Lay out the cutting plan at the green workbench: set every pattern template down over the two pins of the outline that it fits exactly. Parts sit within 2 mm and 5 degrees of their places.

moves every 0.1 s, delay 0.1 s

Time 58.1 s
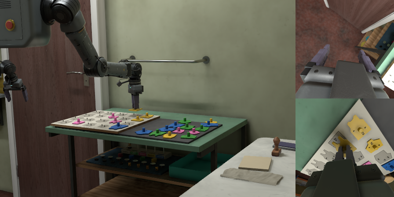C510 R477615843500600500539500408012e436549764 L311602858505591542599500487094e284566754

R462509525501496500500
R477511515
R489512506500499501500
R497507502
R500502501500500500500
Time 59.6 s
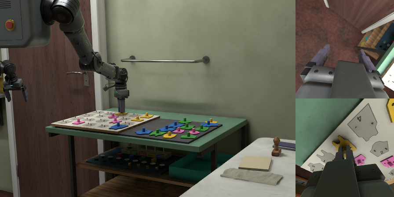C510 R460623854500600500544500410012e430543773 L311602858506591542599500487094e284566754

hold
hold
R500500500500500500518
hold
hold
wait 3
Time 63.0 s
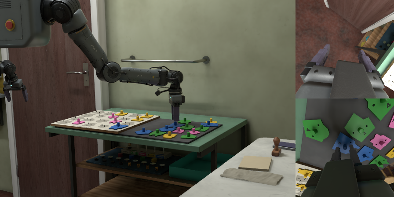C510 R533622784500600500515500401030e454553740 L311602858506591542599500487094e284566754

R500515500500501500470
R500513499
R500507500
R500503500
hold
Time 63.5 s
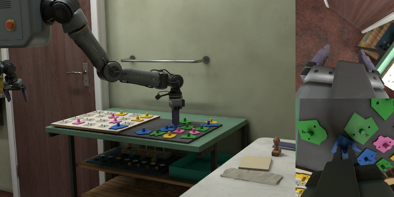C510 R533627784500600500514500401016e455552741 L311602858506591542599500487094e284566754

hold
hold
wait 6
R498492500
R494483501500497500500
R479475505500486500500
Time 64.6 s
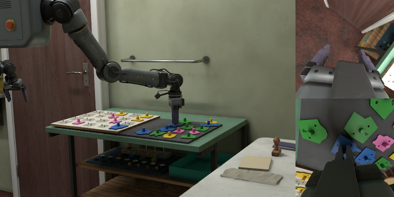C510 R532624784500600500515500401012e455553741 L311602858506591542599500487094e284566754

R463473509500474500500
R447483512500466500500
R438494514500462500500
R435499515500461501500
R436500515499460501500
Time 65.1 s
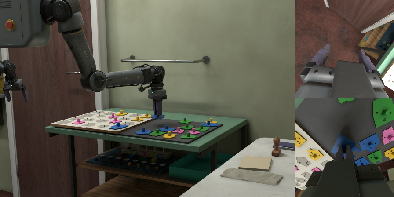C510 R507615789501600500565500424012e438562733 L311602858505591542599500487094e284566754

R436500516500460500500
R436501516500461500500
R435501515500461501500
R436500515500461501500
R436500516500461501500
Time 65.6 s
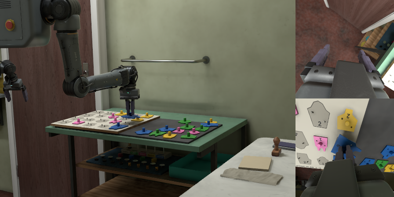C510 R472615796500600500599500488012e419567725 L311602858505591542599500487094e284566754

R436501516500461501500
R436501515500461500500
R436500515500461500500
R436500515500461501500
R436500515500461501500
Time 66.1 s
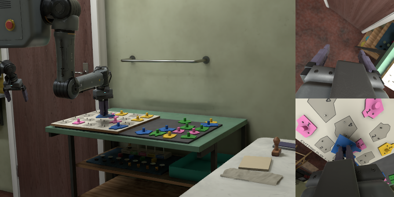C510 R437615804501600500581499558012e409567720 L311602858505591542599500487094e284566754

R436500515500461500500
R437500515500462500500
R437501515500462501500
R438502515500463501500
R446505513500467500500
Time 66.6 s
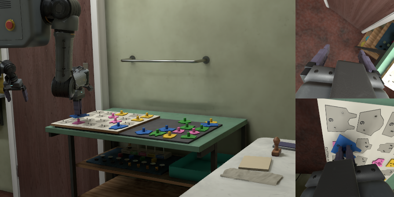C510 R401616811500600500521500598012e405567724 L311602858505591542599500487094e284566754

R457509511500473500500
R474511507500483501500
R488511503500492501500
R497507500500497500500
R500503500
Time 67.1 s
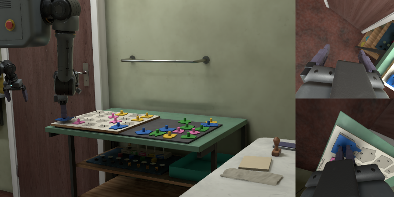C510 R385620815500600500485500599012e406566731 L311602858506591542599500487094e284566754

hold
hold
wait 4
R500499500
hold
hold
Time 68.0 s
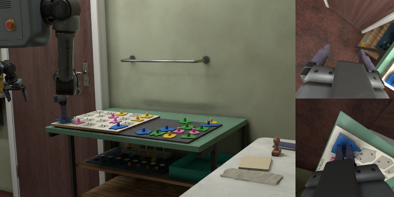C510 R385621815500600500485500599012e406566732 L311602858506591542599500487094e284566754

hold
R500501500
R500502500500501500500
R500504500
R500506500
R500506500
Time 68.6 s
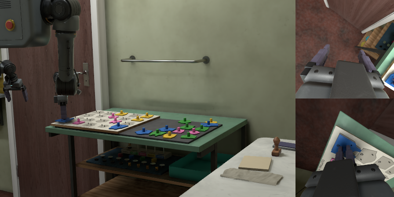C510 R385622815500600500486500599012e407566732 L311602858506591542599500487094e284566754

R500505500
hold
hold
hold
R500500500500500500518
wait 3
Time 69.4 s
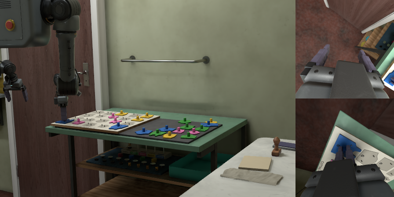C510 R385624815500600500486500599012e408566732 L311602858506591542599500487094e284566754

hold
hold
R501497500
R503491498500502500500
R512487493500510501500
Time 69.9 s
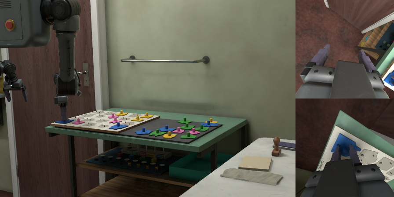C510 R385623815500600500486500599030e408566732 L311602858506591542599500487094e284566754

R526487484500524500500
R538490477500534500500
R544495474500539500500
R545499473499540500500
R544500474499540500500e499500474
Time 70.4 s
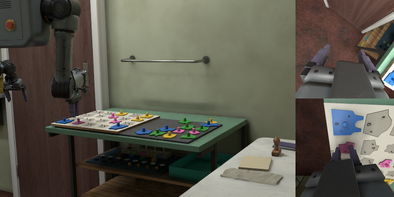C510 R403617805500600500540500592030e406567719 L311602858506591542599500487094e285566754

R545500474500540500500e498499476
R545500473500540499500e498498477
R545500473500540499500e498498480
R545500474500540500500e497498484
R545500474500540500500e496498488
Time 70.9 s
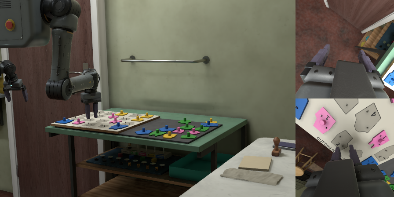C510 R428617790500600500593500538030e404566706 L311602858506591542599500487094e284566754

R545500473499540499500
R545500473499540499500
R545500474500540500500
R545500474500540500500
R545500474500540499500
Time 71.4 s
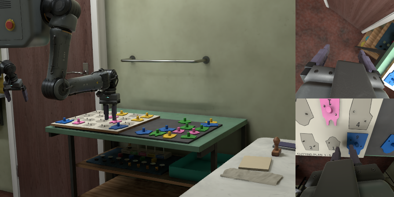C510 R453617776499600500593501462030e401565702 L311602858506591542599500487094e284566754

R545500474500539499500
R545500474500540500500
R545500474500540500500
R545501474499540499500
R542503476499537499500
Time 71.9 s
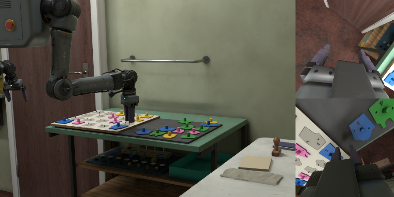C510 R478618762499600501541501409030e404567708 L311602858506591542599500487094e284566754

R535506479500531500500
R525508486500522500500
R513509493500513499500
R506507496499505499500
R501504498499501500500
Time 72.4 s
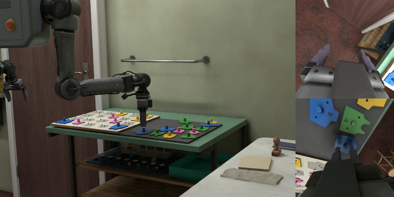C510 R492621754500600500497500400030e412567712 L311602858506591542599500487094e284566754

R500501500500500500500
hold
hold
hold
R500507501
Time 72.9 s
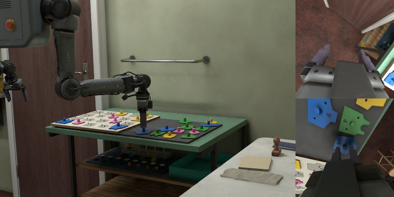C510 R492622754500600500497500400030e412567712 L311602858506591542599500487094e284566754

R500514501500500500470
R500513500
R500507500
R500503500
hold
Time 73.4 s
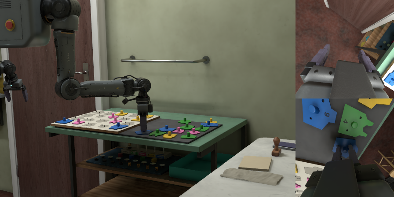C510 R492627754500600500497500400018e412567713 L311602858506591542599500487094e284566754

hold
hold
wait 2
R499492501
R496483503500497500500
R487476512500485500500
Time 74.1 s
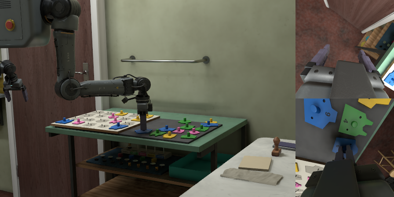C510 R492624754500600500497500400013e412567713 L311602858506591542599500487094e284566754

R475473523500471500500
R464482533500462500500
R458493538500459500500
R455499540500457501500
R455500541500457501500
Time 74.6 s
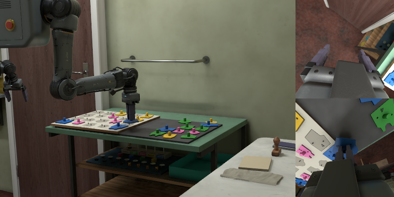C510 R475615769501600500556499417013e408567709 L311602858505591542599500487094e284566754

R455500541500457501500
R456500541500457501500
R456500541501457500500
R455500541501456500500
R456500541500456501500
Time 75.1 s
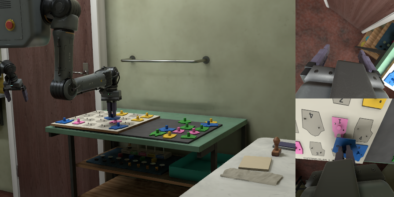C510 R450615791501600500599499485013e408567710 L311602858506591542599500487094e284566754

R456500542500457501500
R456500542500458501500
R455500540500457500500
R455500540501457500500
R456500540501457501500
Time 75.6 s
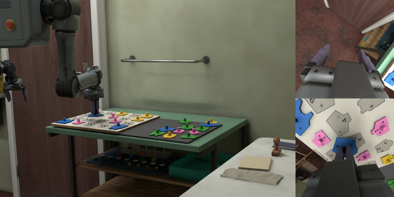C510 R425616813501600500578500563013e410567724 L311602858505591542599500487094e284566754

R456500541500457501500
R457500540500459500500
R463504534500464500500
R470509526500470501500
R482511516501481501500
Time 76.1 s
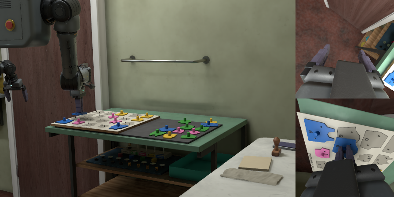C510 R402617833501600499513501599013e410562745 L311602858505590542599500487094e284566754

R492511508501491501500
R498507502
R500502500500500500500
hold
hold
R500501499500500500500
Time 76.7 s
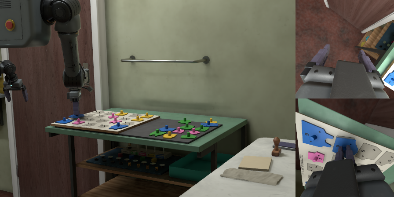C510 R398621836500600500500500600013e412560751 L311602858506591542599500487094e284566754

R500502499
R500504500
R500506500
R500506500
R500505500
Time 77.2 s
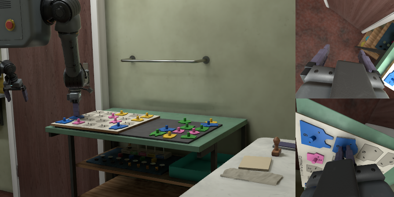C510 R398623836500600500500500600013e413560751 L311602858506591542599500487094e284566754

R500503500
hold
hold
R500501500500500500518
hold
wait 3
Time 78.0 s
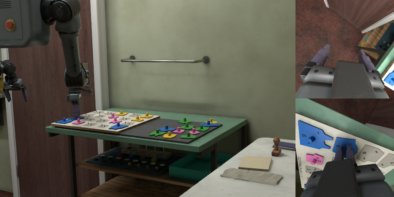C510 R398624836500600500500500600022e414560751 L311602858506591542599500487094e284566754

hold
R502495499
R506488498500501500500
R518485492500506500500
R537486483500514500500
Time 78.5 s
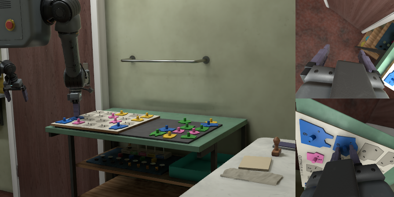C510 R399622835500600500500500600031e413560750 L311602858506591542599500487094e284566754

R552491475500519500500
R559497472500522500500
R561500472500523500500
R562500472499522500500
R562500472499522500500
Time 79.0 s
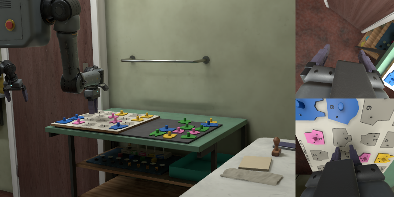C510 R427617823499600501535500594031e413564738 L311602858506591542599500487094e284566754

R562500472500523499500
R562500472500523499500
R562500472500522499500
R562500472500522500500
R562500472499523500500
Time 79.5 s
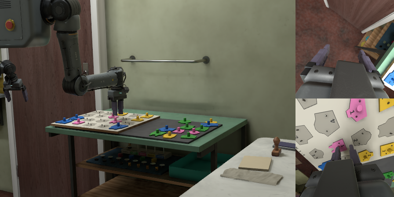C510 R461617809500600500571500571031e418566733 L311602858506591542599500487094e284566754

R561500472499522499500
R561500473500522499500
R562500472500523499500
R562499472500523499500
R562499472500522500500
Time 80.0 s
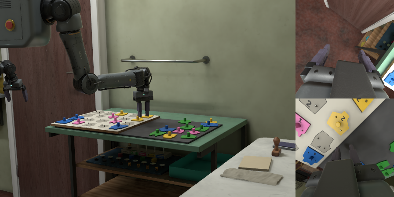C510 R495618794500600500594500534031e431564734 L311602858506591542599500487094e284566754

R562500472500522500500
R561500472500522499500
R561500472500522499500
R556501474500521500500
R549504478499518499500
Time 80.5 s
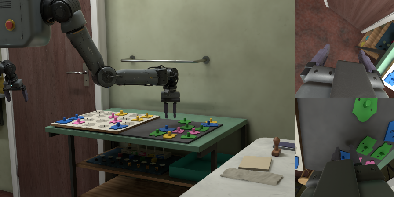C510 R529618779499600500600501492031e452556734 L311602858506591542599500487094e284566754

R535508484499513499500
R519510491500507499500
R507509497500503500500
R502505499
hold
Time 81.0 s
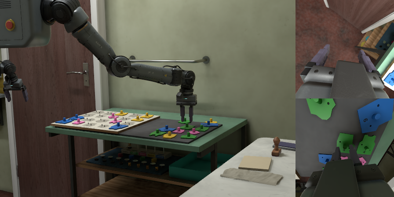C510 R546622772499600500596501471031e467546734 L311602858506591542599500487094e284566754

R500500500500500499500
hold
hold
R499508501
R499515501500500500470
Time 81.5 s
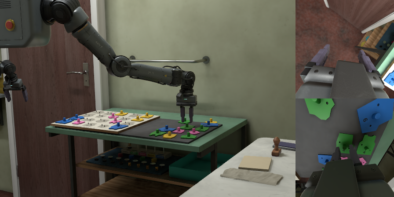C510 R546622772500600500596500471031e467547734 L311602858506591542599500487094e284566754

R499513500
R501507500
hold
hold
hold
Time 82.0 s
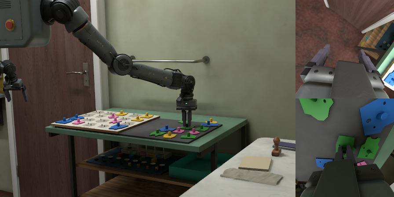C510 R546627772500600500596500471013e468545735 L311602858506591542599500487094e284566754

hold
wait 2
R498492500
R494482502
R480476506500499500500
R463474511500498501500
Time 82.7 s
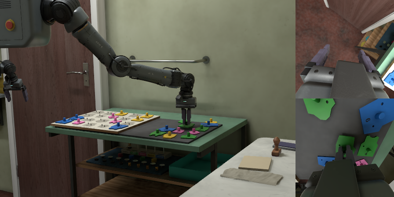C510 R545623772500600500596500471012e466547734 L311602858506591542599500487094e284566754

R448483514500498501500
R440494517
R437500518500498500500
R437500519
R437500519500498501500
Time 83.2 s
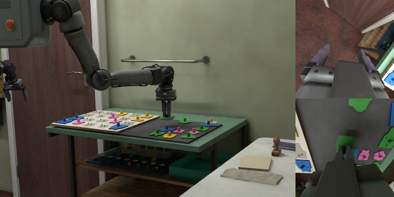C510 R518615779501600500597499474012e441561732 L311602858505591542599500487094e284566754

R437501519
R437501518500498501500
R440502517
R448505516500498501500
R458509513
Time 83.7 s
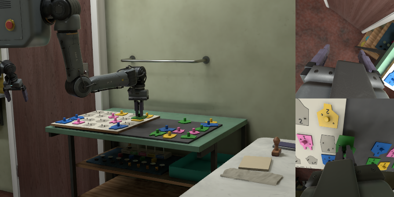C510 R484616788500600500597500477012e420567725 L311602858505591542599500487094e284566754

R474512508
R488512503
R497507501
hold
hold
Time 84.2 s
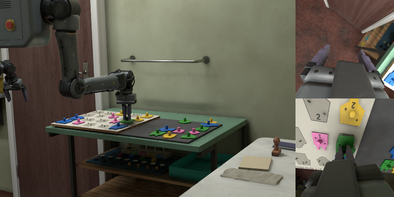C510 R471621792500600500598500479012e416567721 L311602858506591542599500487094e284566754

hold
R500501500
R500502501
R500504500
R500505500
R500506500
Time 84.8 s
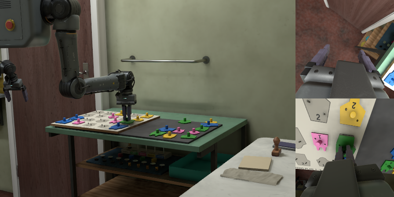C510 R471622792500600500598500479012e416567721 L311602858506591542599500487094e284566754

R500505500
R500503500
hold
hold
R500500500500500500518
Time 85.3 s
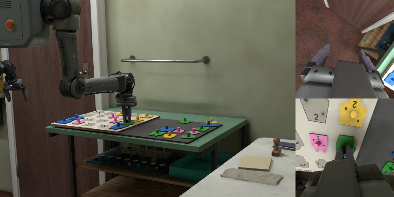C510 R471624792500600500598500479012e416567720 L311602858506591542599500487094e284566754

hold
hold
hold
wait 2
R502496499
R504490497500502500500
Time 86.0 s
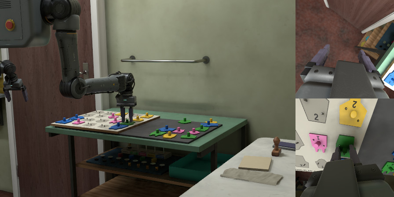C510 R471624792500600500598500479030e416567720 L311602858506591542599500487094e284566754

R514486491500510500500
R529486481500521500500
R543489472500530500500
R553498462499534499500
R553500463499535499500
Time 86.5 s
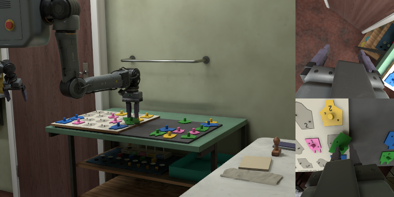C510 R482618786499600501588501452030e417567722 L310601859505590542599500487094e284566754

R549500468499536500500
R549500469500536500500
R551499466500535499500
R551499465499535499500
R550500468499535500500
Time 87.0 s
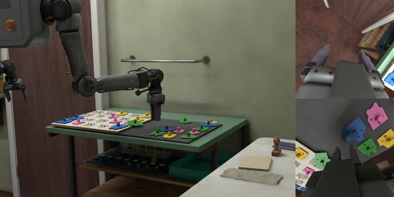C510 R510618767500600501539501408030e430565724 L311602858506591542599500487094e284566754

R545502471500532500500
R539505474500528499500
R527508481499520499500
R515510490499511499500
R506508496500505500500
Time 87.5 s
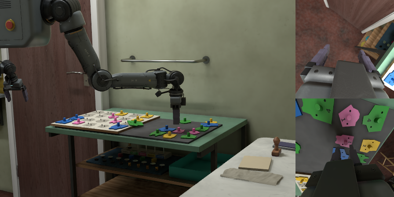C510 R533620752500600500484500401030e447560726 L311602858506591542599500487094e284566754

hold
hold
hold
hold
hold
R500509500
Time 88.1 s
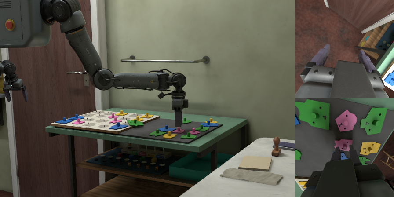C510 R534622751500600500480500402030e448559727 L311602858506591542599500487094e284566754

R500516500500500500470
R499513501
R500507501
hold
hold
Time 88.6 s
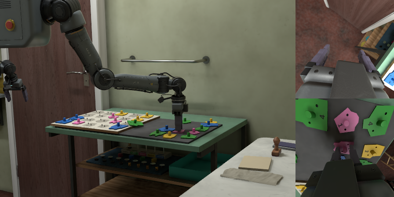C510 R534627752500600500480500402030e449559728 L311602858506591542599500487094e284566754

hold
hold
hold
hold
R499491501
R496482504500497500500
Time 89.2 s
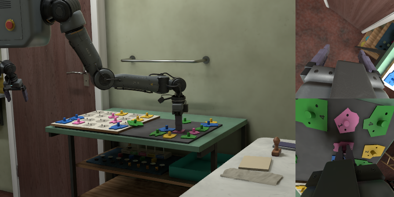C510 R534627752500600500480500402012e449559728 L311602858506591542599500487094e284566754

R484475515500485500500
R470474528500471500500
R458484539500462500500
R452494545500458501500
R451500548500457501500
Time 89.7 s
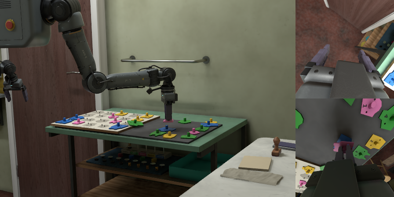C510 R520616765501600500525500403012e440563726 L311602858506591542599500487094e284566754

R451500548500458500500
R451500548500458500500
R451501547500458501500
R451500547501457501500
R451500548501457501500
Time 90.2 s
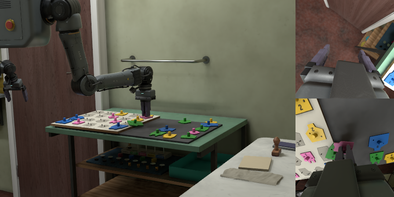C510 R492616790500600499587499452012e428565728 L311602858505591542599500487094e284566754

R451500547500458500500
R451500547500458500500
R452500547500458501500
R452500547500458501500
R451500547501458501500
